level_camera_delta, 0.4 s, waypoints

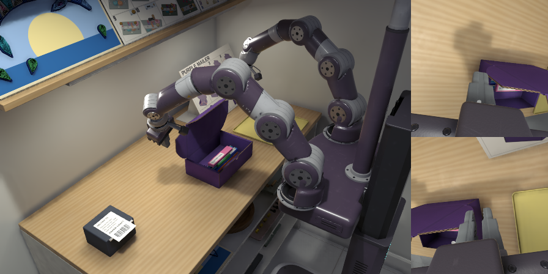R 89 761 1434, -39 91 -16, 54 37 76, 13. L -163 754 1076, 3 90 43, 54 -37 75, 0. Base. Camera 962, -2 56 83, 100 3 0

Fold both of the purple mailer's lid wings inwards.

R501500501500500500500 L495508508500500501500 B500500500
